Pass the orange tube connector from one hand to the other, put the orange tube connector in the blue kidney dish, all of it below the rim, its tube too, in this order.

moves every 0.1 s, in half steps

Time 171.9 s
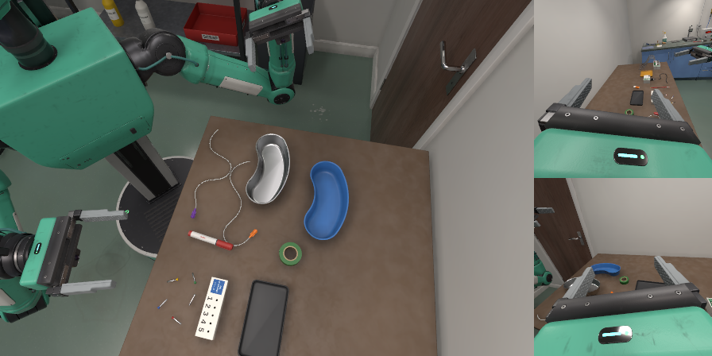C563 R436619280599507510510492401110e337696265 L507598365504507400405532499110e509685433

R496498502 L496498500
R499502503
R504508503499498503495
R512518505498494505500
R519528510496490509487 L498498501
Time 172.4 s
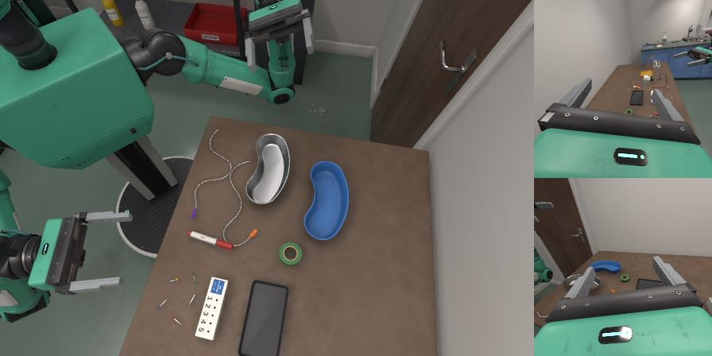C563 R438623281599510513514491401095e337696265 L507598365504507400405532499110e509685433

R528542515495488512500
R536554517494486514489
R543564522494482519500
R549572524491478523489
R551576525491476523500
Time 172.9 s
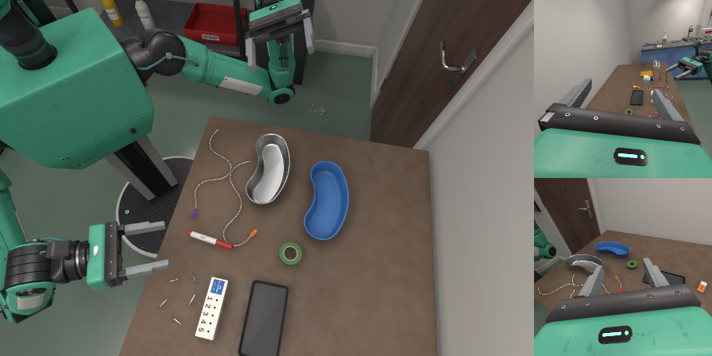C563 R451640286592528528532489406072e340696264 L507598365504507400405532499110e509685433

R551576525491478523489
R551578525491478525500e539492502
R551578525491478525489
R549576524491478523500
R549576524491478523494
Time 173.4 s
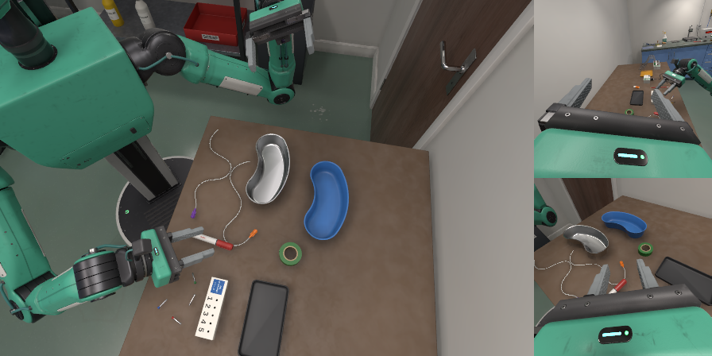C563 R466661293576550542553491416044e351693265 L507598365504507400405532499110e509685433

R549574524491478523500
R548574522491478523493
R545570522491480521500
R540562520492482520497
R531552516493484517500e548488513
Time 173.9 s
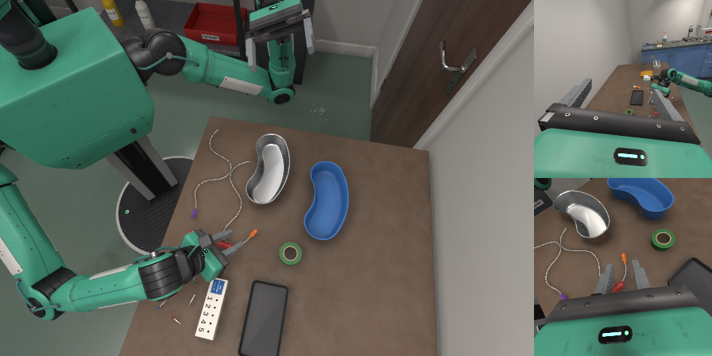C563 R479681299555567551570497429034e365687266 L507598365504507400405532499110e509685433

R524540512495488512500
R518528509496492509500
R510516506497494506500
R504508503
hold
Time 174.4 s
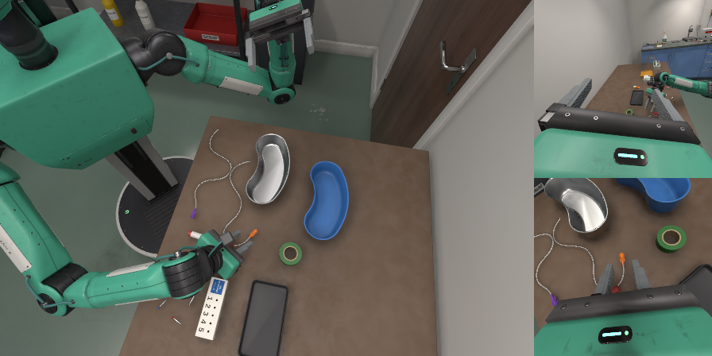C563 R483687300547571552574500433034e372685268 L507598365504507400405532499110e509685433

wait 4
R496496500
hold
hold
hold
R500502504
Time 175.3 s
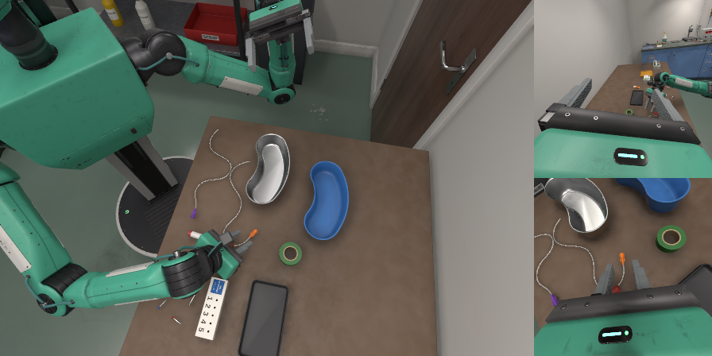C563 R483687300547571552574500433034e372686268 L507598365504507400405532499110e509685433

R503510510500500500491
R509520518
R512528523500500500497
R515532524
R514534522
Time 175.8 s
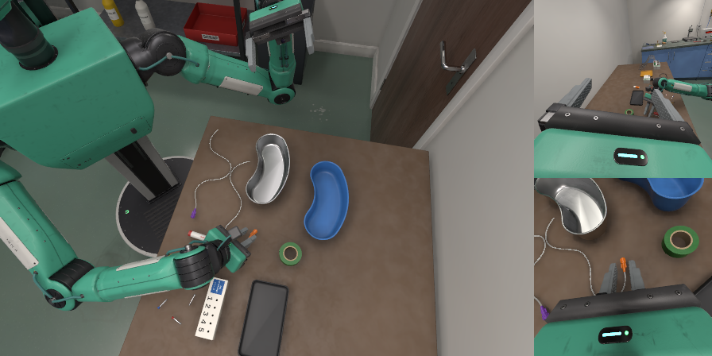C563 R486694306547571552574500433022e373688271 L507598365504507400405532499110e509685433

R509528518
R506520511
R501512506
R499506503500498500500
R498502501
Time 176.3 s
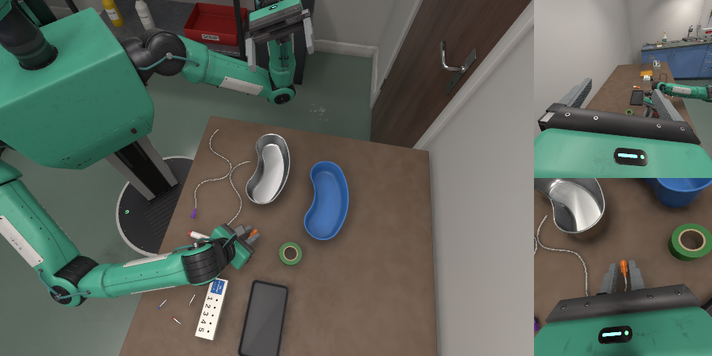C563 R488699308546571553575500434022e374690274 L507598365504507400405532499110e509685433

hold
hold
R498498501500500500494
hold
R496498502500500500494
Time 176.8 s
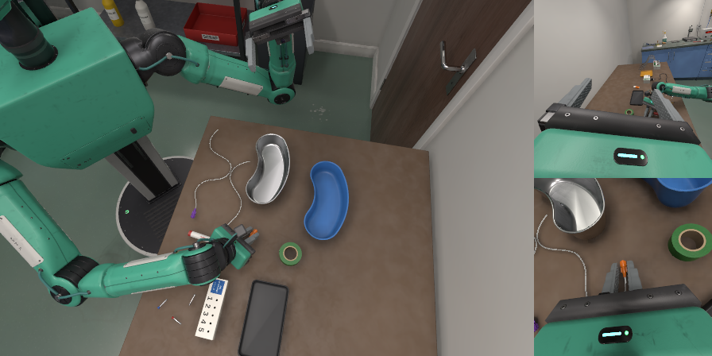C563 R488699308546571553575500434011e374690274 L507598365504507400405532499110e509685433

hold
R497498499500500500497
hold
R497498499500502500497
R498494501500502500497
R498486501500500500504
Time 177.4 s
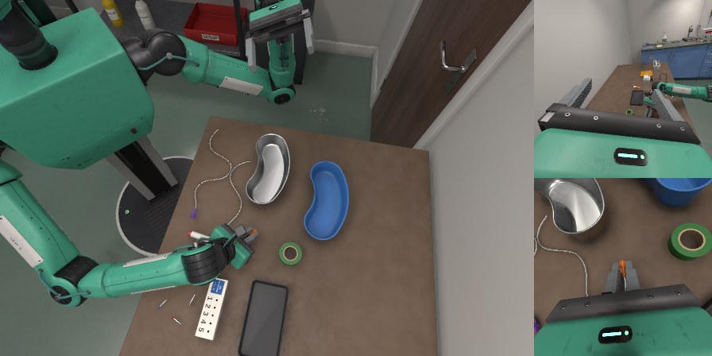C563 R488698308547571552574501433011e374690273 L507598365504507400405532499110e509685433

R498476501 L496498497502502499500
R498466501 L496498493504504500494
R498456501499502498500e511488499 L499496485509508500500
R498446501 L500496478512512498500
R500434500502504499500 L499496469515516499494
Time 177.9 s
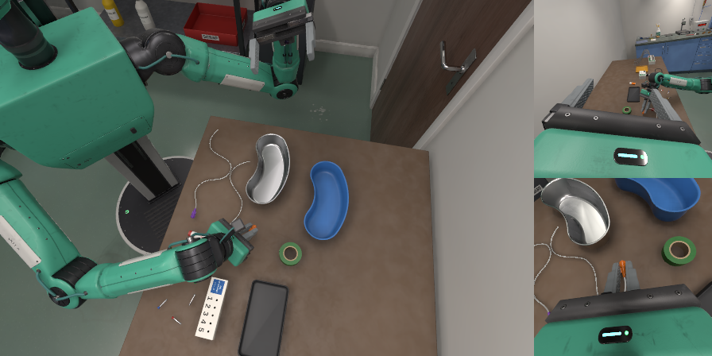C563 R488689308547571552574500433011e377686272 L508598361498514401406532506104e511680435

R500424500 L500496462520520499500
R498414501500504500500 L502496456523524497494
R500404500500504500500 L501496454524526499500
R500400500500504500500e531452490 L501496454524526499494
R500398500500504500500e532450492 L503496453526524498500
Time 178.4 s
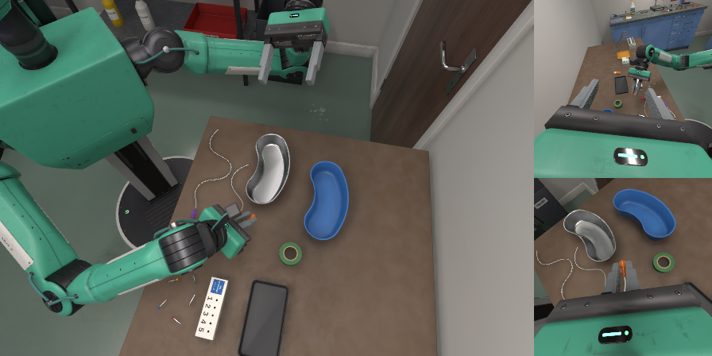C563 R489663308549571550571500429011e383675268 L509598348474537411412528537086e519661439

R501396502502504499500e532444492 L504496455526524498494
R500394500502504499500e530440493 L505496457524526499500
R500394500499506498500e530436493 L504496455524526499494
R501396502499506498500e529434496 L504494455526524498500
R501396502500506500500e529430499 L504494455526524498494
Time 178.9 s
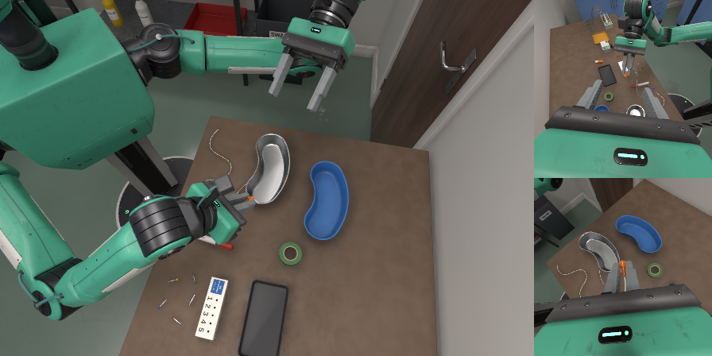C563 R490634308552571548567500426011e391658266 L512597335455557431424517563068e527645424

R500396500500508500500e527428499 L502494456524526499500e510454416
R501400502499508498500e524428503 L498494458524524499494e509448432
R501402502499508498500e523430506 L493490461521520498500e503448442
R501412502502506499500 L484490461517516498494e501452450
R501420502502506499500 L475490461512512498500e499460460
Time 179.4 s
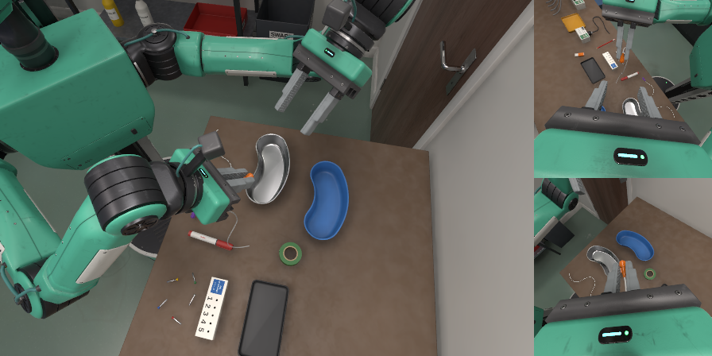C563 R491609308555571544562500422011e398639267 L510596324444569454439503579056e528632406

R500432500499506498500 L469490462508508498494
R498442501499506498500e502472504 L464488467504506500500e498468483
R498454501e506464508 L465490473503502501494e499466503
R501462502500502500500 L470490482e499476503
R499472503500502500500 L477494487498498501494e499490498
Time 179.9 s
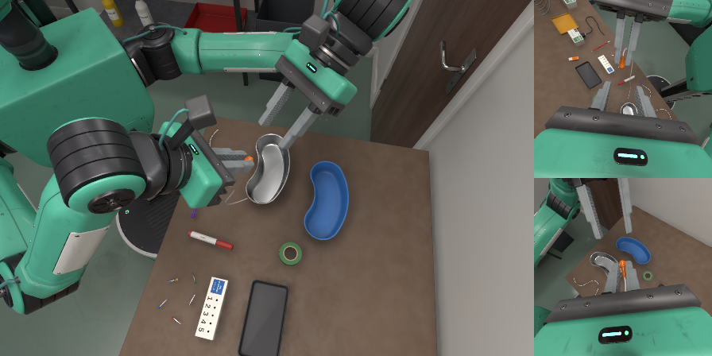C563 R492596308557571542559500419011e400626269 L502594316443571459441500581038e528623401

R497486499 L485496492e500494496
R497492499 L491496496500500500496
hold
hold
hold
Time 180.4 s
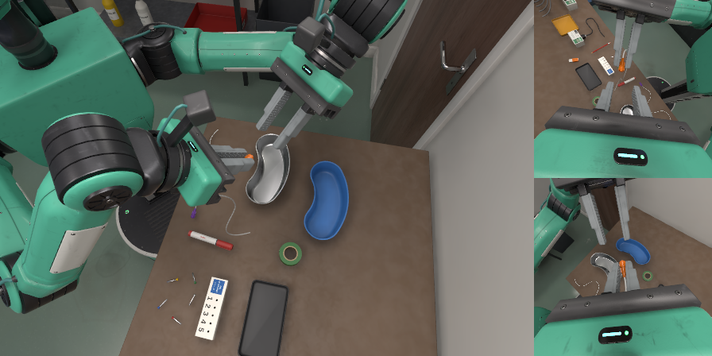C563 R492595308557570542559500419011e400625269 L501594315443571458441500581034e528622401

hold
hold
hold
R494498501 L494496501
hold
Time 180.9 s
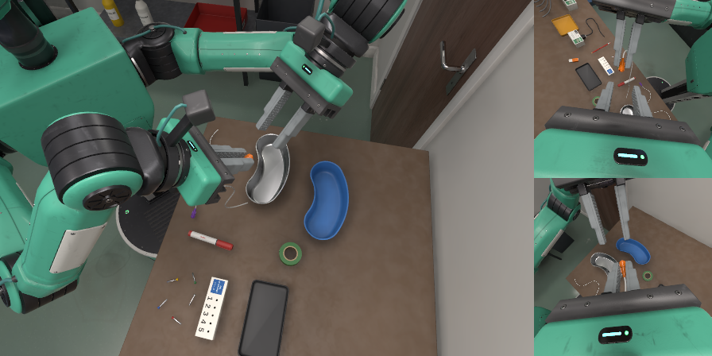C563 R492595308557570542559500419011e400625269 L501593315443571458441500581034e528622401

hold
hold
L496498502
hold
hold
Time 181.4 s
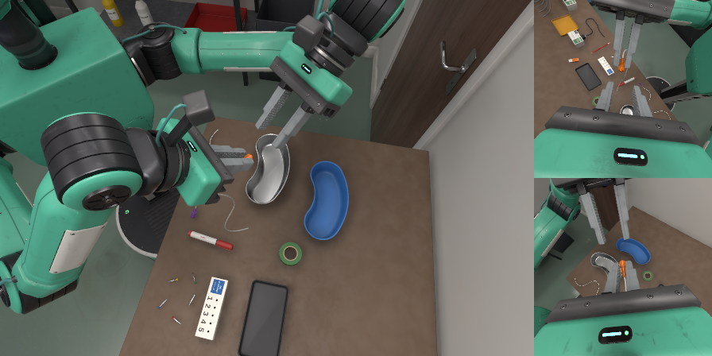C563 R491595308557570542559500419011e400625269 L501593315443571458441500581034e528622401

hold
hold
hold
hold
hold
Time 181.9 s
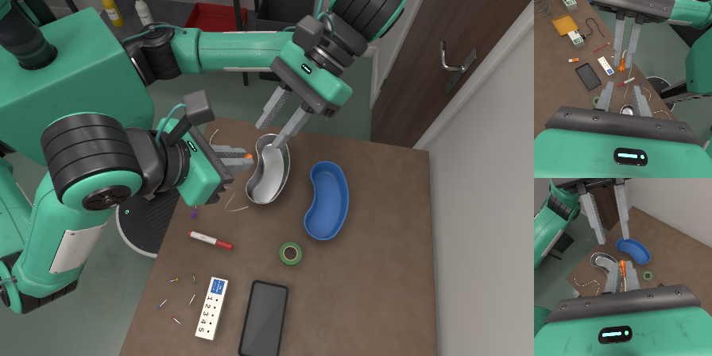C563 R491595308557570542559500419011e400625269 L501593315443571458441500581034e528622401

hold
hold
hold
hold
hold
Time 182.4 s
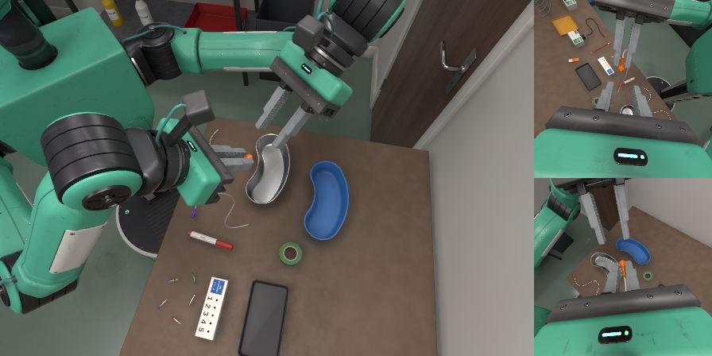C563 R491595308557570542559500419011e400625269 L501593315443571458441500581034e528622401

hold
hold
hold
hold
hold
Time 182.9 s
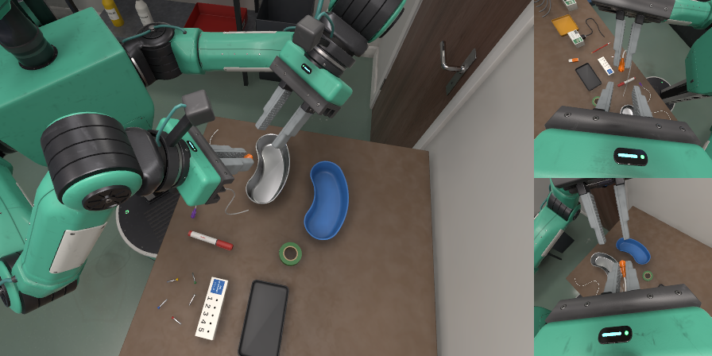C563 R491595308557570542559500419011e400625269 L501593315443571458441500581034e528622401

hold
hold
hold
L491500496
L485504490499500498494
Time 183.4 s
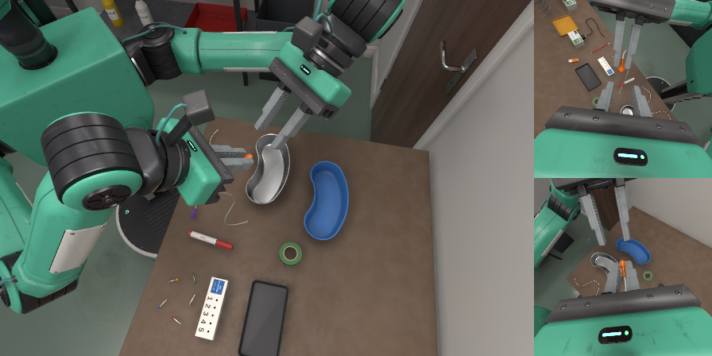C563 R491595308557571542559500419011e400625269 L500594315443571458441500581034e528622401

L478510480
L473514474500500500495
L470516473
L472514476
L479508486
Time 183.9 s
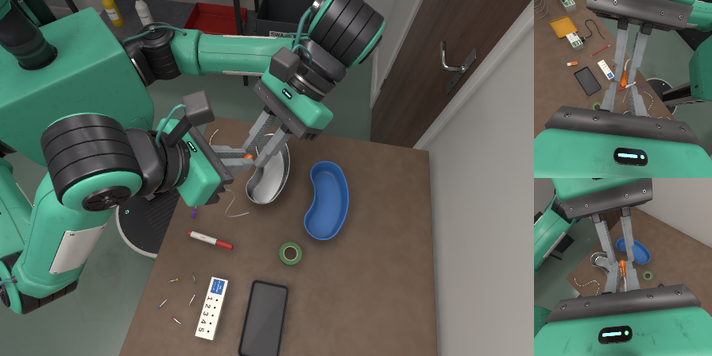C563 R491595308557570542559500419011e400625269 L495598308443571458441500581024e527624397

L487502493
L492500497
hold
hold
L496498502500500500494
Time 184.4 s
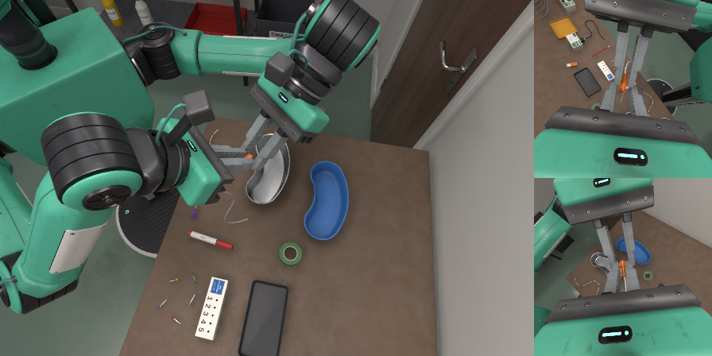C563 R491595308557570542559500419011e400625269 L493598307443571458441500581020e527624396

hold
L496498500500500500494
hold
L496498500500500500496
hold
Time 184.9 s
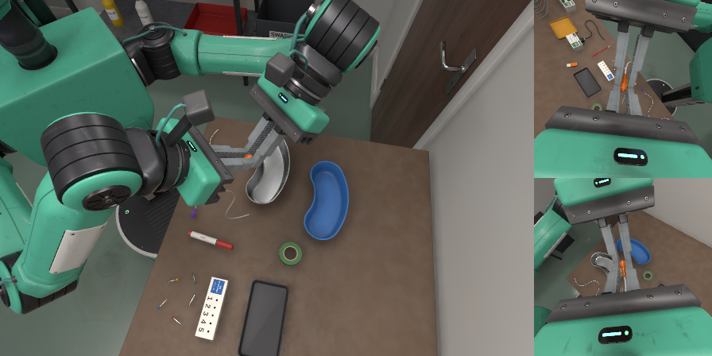C563 R491595308557571542559500419011e400625269 L493598307443570458441500581011e527624396

L496498502500500500497
L496498502500500500497
L496498502500500500497
L496498502499500498497
L496498502499500498497
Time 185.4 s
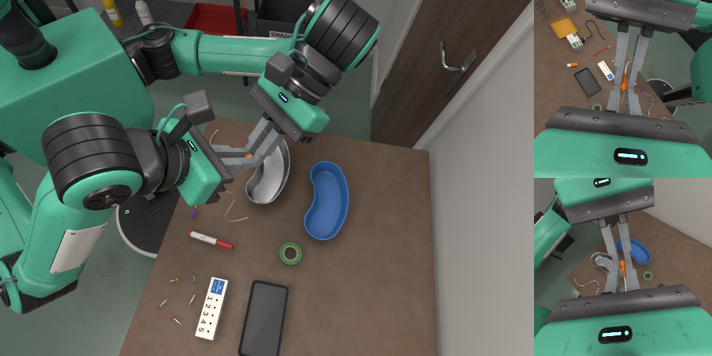C563 R491595308557570542559500419011e400625269 L493598307443571458441501581011e527624396

L496498500500500500497
L496498500500500500497
hold
L496498502500500500497
L496498502500500500497
R497498499500502500519
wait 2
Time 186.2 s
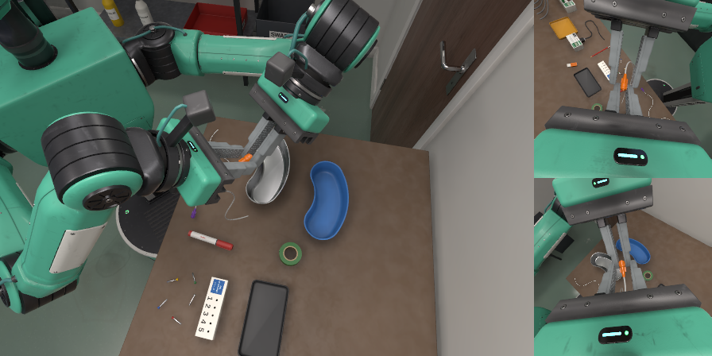C563 R492595308557571542558500419030e400625269 L493598307443570458441500581011e527624396

hold
R495496503
R490492498
R485484492
R475474486
